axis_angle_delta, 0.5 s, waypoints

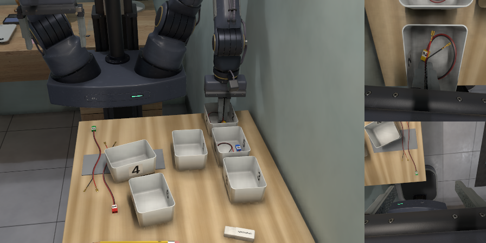R 435 -119 292, 0 0 -100, 0 -100 0, 110. L 387 300 27, 0 0 -100, -10 -99 0, 2. Camera 1345 49 659, -82 11 -55, 13 99 1

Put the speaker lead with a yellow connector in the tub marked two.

right position: 0.0 0.0 0.0; rotation: 0.35 -0.94 -0.01 0.1
left position: 0.0 0.0 0.0; rotation: 0.19 -0.34 0.92 0.1; gripper: 1.2
